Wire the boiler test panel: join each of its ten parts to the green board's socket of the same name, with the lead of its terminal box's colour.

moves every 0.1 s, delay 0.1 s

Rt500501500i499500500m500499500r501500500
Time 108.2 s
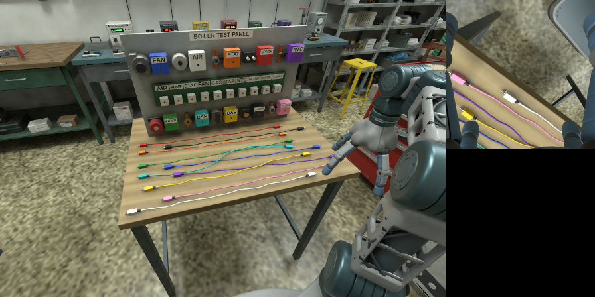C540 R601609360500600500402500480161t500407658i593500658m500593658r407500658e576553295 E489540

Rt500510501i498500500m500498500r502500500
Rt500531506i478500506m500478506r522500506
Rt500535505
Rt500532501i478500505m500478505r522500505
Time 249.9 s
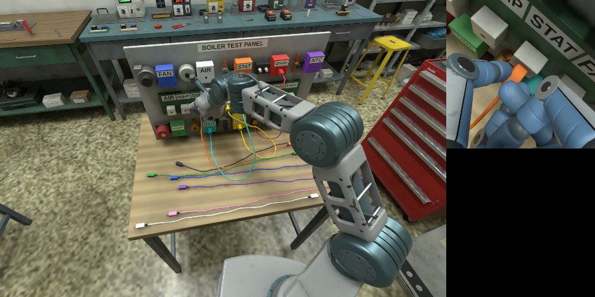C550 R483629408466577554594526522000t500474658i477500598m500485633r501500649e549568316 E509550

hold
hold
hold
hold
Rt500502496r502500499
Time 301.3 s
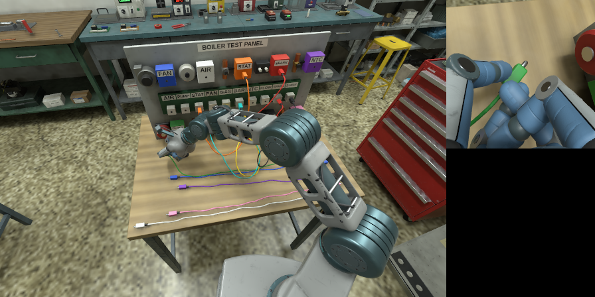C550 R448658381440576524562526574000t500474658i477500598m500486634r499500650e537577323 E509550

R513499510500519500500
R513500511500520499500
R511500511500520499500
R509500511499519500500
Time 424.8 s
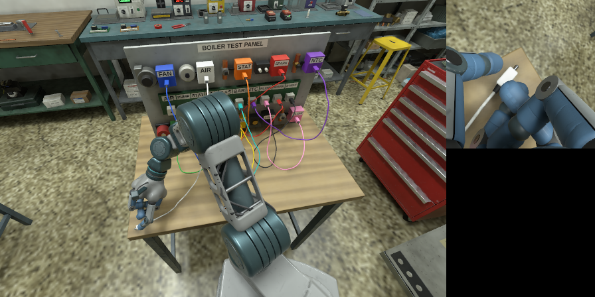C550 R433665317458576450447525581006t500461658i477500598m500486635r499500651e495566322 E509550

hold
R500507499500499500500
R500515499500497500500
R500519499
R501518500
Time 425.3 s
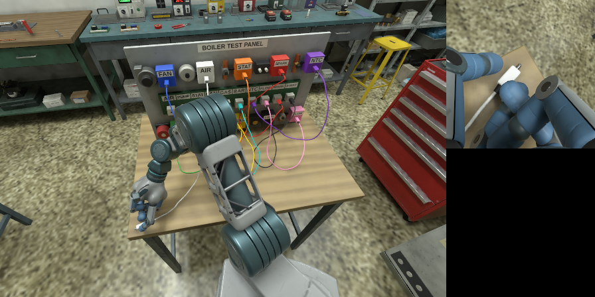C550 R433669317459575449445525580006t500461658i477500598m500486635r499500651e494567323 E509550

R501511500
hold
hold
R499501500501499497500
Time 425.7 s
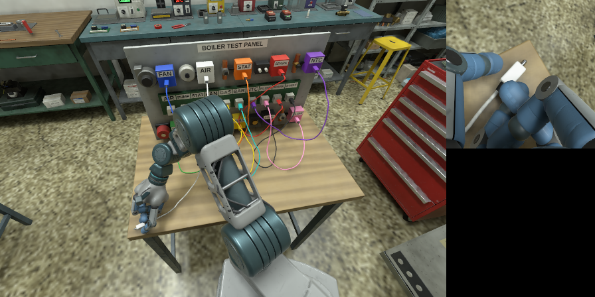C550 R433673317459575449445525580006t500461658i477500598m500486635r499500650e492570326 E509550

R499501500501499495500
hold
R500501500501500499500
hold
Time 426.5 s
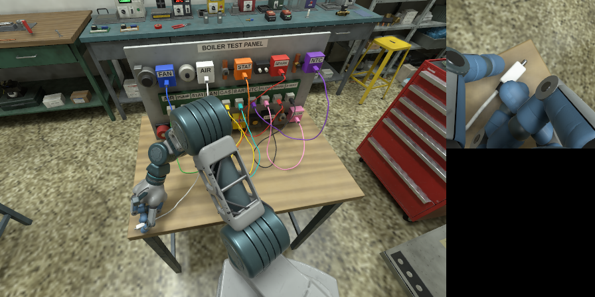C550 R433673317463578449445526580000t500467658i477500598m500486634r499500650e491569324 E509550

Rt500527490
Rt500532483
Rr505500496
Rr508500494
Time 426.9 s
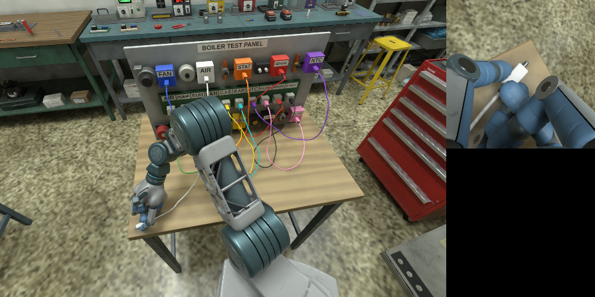C550 R433672317463578449445526580000t500474659i477500598m500486635r499500651e491569324 E509550

Rt500529484r511500491
Rr513500489
Rr515500488
Rr516500487
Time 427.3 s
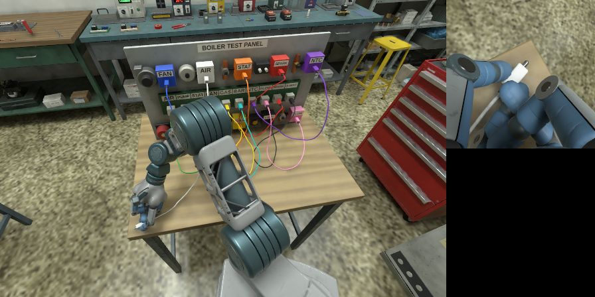C550 R433672316463578449445526579000t500474658i477500598m500486634r499500650e491569324 E509550

hold
hold
R500490503501501500500
R501478505501503500500
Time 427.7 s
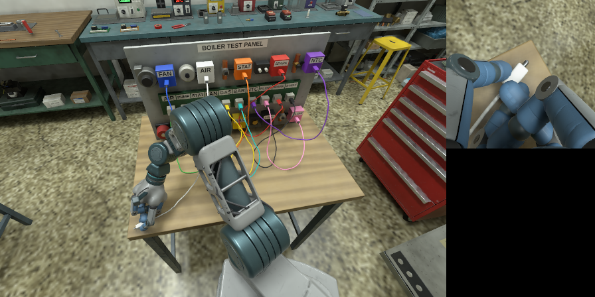C550 R433672317463578449446526580000t500474658i477500598m500485634r500500650e491569324 E509550

R503470506502509501500
R505469508504516502500
R506470510505519502500
R507472512505519501500
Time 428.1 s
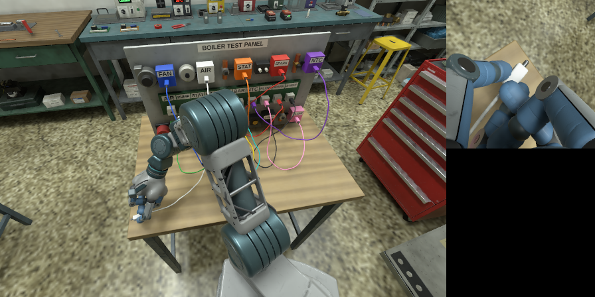C550 R434660320454579459459522589000t500474658i477500598m500485634r500500650e498561317 E509550

R507473515505519501500
R508474516505519501500e518484464
R508476517505520500500
R508477518505520500500
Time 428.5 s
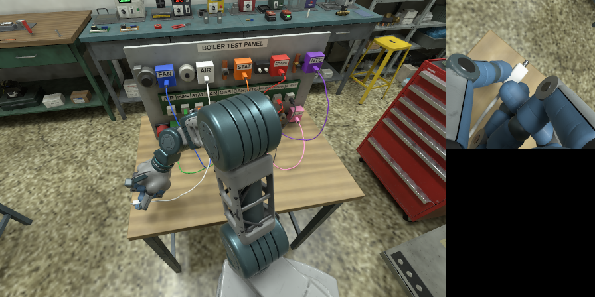C550 R437649327444581480485515598000t500474658i477500598m500485634r500500650e507553303 E509550

R509479520505519499500
R509480521506519499500
R508482521506519499500
R509483523505520498500
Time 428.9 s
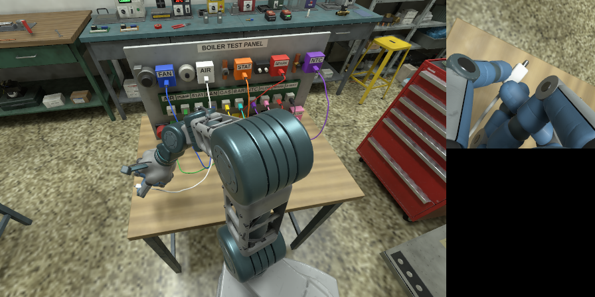C550 R440640336442582502514507599000t500474658i477500598m500485634r500500650e513549289 E509550

R509484524505520498500
R508485525505519498500
R508487524505519497500
R508489525505520497500
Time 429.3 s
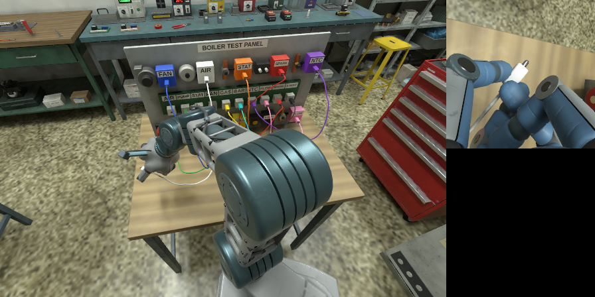C550 R444634347448582524541500591000t500474658i477500598m500485634r500500650e515549280 E509550

R508490525505520496500
R508490526504520496500
R507492527504519496500
R507494527504519496500
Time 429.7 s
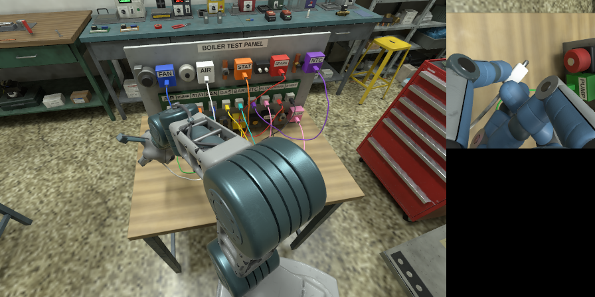C550 R448630358462583541565492576000t500474658i477500598m500485634r500500650e512549276 E509550

R506495526504520495500
R506495526503520495500
R505496527503519495500
R505498528503519495500
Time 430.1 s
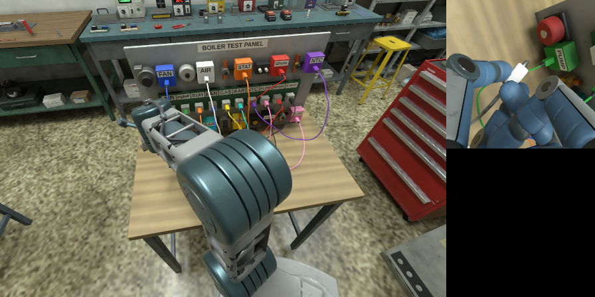C550 R451627370481582553583485554000t500474658i477500598m500485634r500500650e505549280 E509550

R505499528502520494500
R504499529502519494500
R505501535502515495500
R506502540501511497500
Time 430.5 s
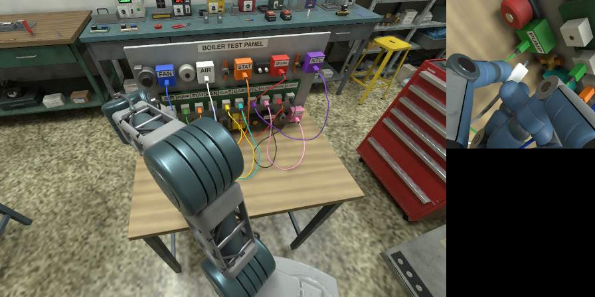C550 R454626382502582558593477529000t500474658i477500598m500485634r500500650e493553289 E509550

R506502539501506498500
R505502531
R502501517501500500500
R501500506
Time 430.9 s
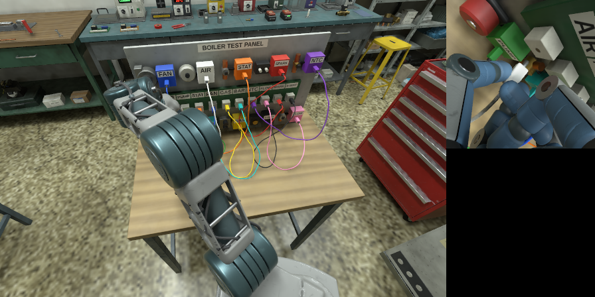C550 R456627397509581558594474521000t500474658i477500598m500485634r500500650e487559301 E509550

hold
hold
hold
R500500505
R499500509499501500500
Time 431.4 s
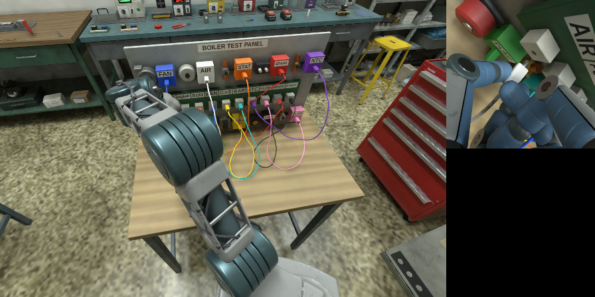C550 R456627397509581558594474521000t500474658i477500598m500485634r500500650e487560302 E509550

R499500510
R500500508
R500499507
R500499507
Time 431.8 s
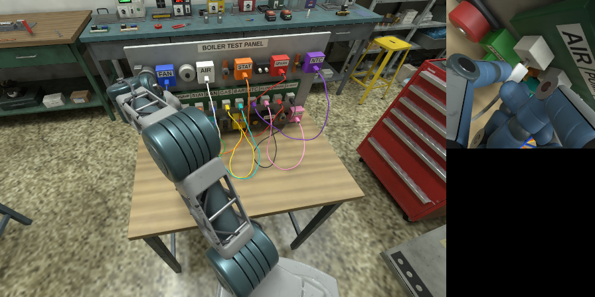C550 R456628400509581558594474520000t500474658i477500598m500485634r500500650e486561305 E509550

R500499506
hold
R501499504
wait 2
R501499506
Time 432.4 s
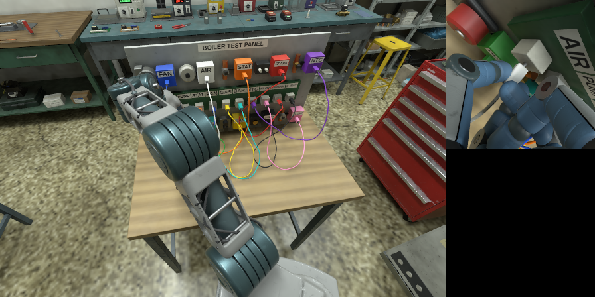C550 R456628402509581558594474521000t500474658i477500598m500485634r500500650e486562306 E509550

R501499509
R502499509
R502500509
hold
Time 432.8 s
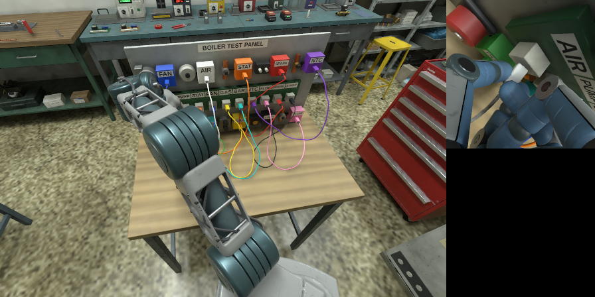C550 R455628403509581559594474521000t500474658i477500598m500485634r500500649e485562307 E509550

R503500507
hold
R503500508
hold
R503500509
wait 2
R502500503
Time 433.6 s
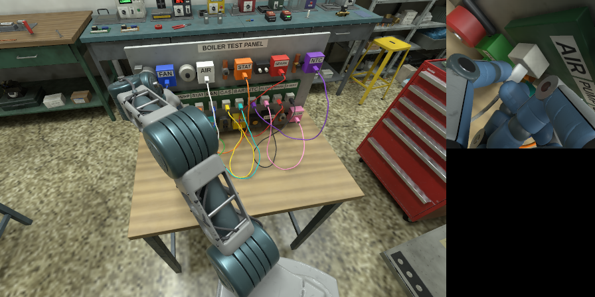C550 R455628404509581558594474521000t500474658i477500598m500485634r500500649e485563308 E509550

R501500498
R501500497
hold
hold
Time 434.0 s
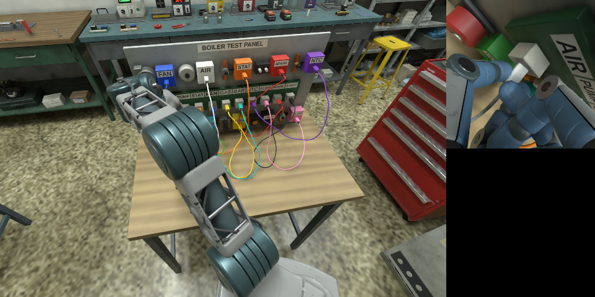C550 R455628402509580559594474521000t500474658i477500598m500485633r501500649e485562306 E509550

hold
Rt500503497r502500499
Rt500485497r503500498
Rt500488496r504500498
Rt500487496r503500498
Rt500491500r503500498
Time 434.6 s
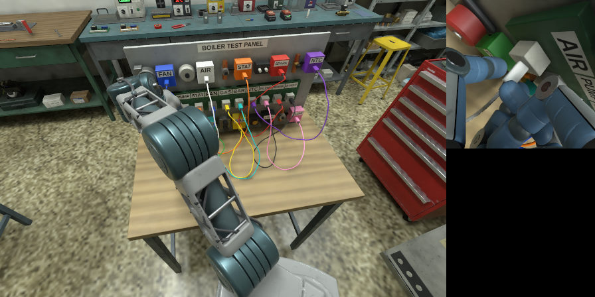C550 R455628402510581558594474520002t500464655i477500598m500485634r499500650e485562306 E509550

Rt500498503
Rt500502503
Rt500504502
hold
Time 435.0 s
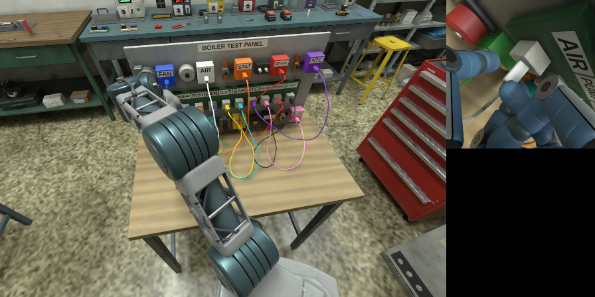C550 R455628402510581558594474521008t500458657i477500598m500485634r499500651e485562306 E509550

Rr503500498
hold
hold
R497489495
R493479488
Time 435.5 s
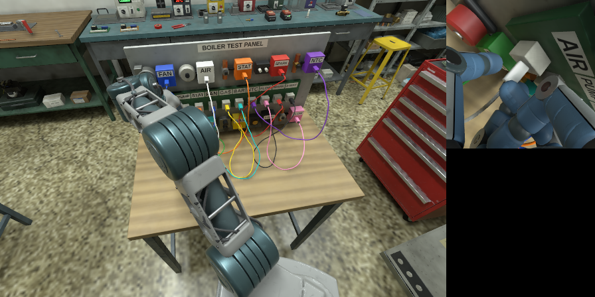C550 R455627402510581558594474521006t500461657i477500598m500485634r499500651e485562306 E509550

R482473478
R473477468
R468490460
R470502453
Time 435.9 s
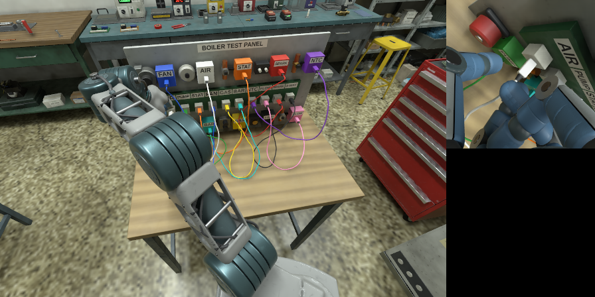C550 R447618392509581558594475521006t500461657i477500598m500486635r499500651e483561301 E509550

R477507449
R482509447
R488508446e498492463
R492507444e501491462
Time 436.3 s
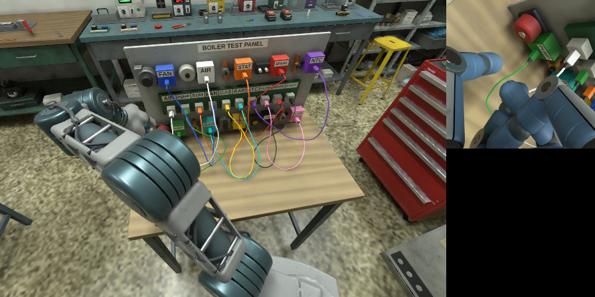C550 R437621370509581558594475521006t500461657i477500598m500486635r499500651e479559288 E509550

R495504443
R497503446
R496503456
R495502467
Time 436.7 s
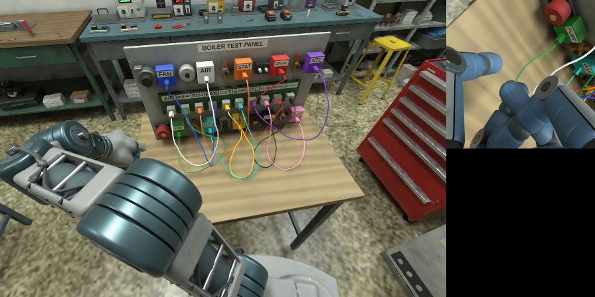C550 R435623347509581558594475521006t500461657i477500598m500486635r499500651e481555273 E509550

R497502482
hold
hold
hold
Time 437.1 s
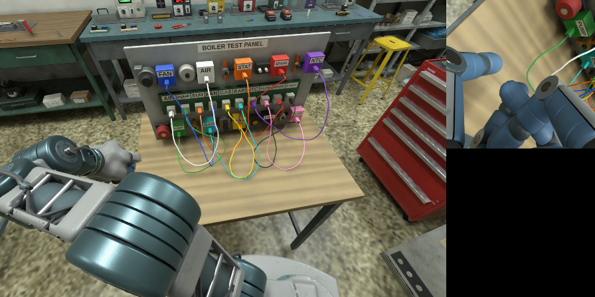C550 R434623341509581558594474521006t500461657i477500598m500486635r499500651e482554268 E509550

hold
hold
hold
hold
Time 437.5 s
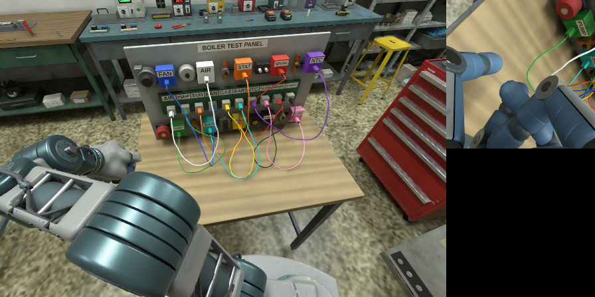C550 R434623341509581558594474521006t500461657i477500598m500486635r499500651e482554268 E509550

hold
hold
hold
hold
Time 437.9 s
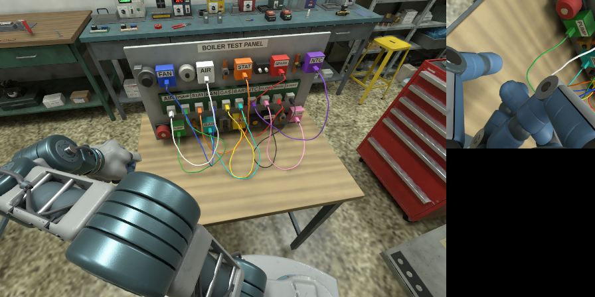C550 R434623341509581558594474521006t500461657i477500598m500486635r499500651e482554268 E509550

done
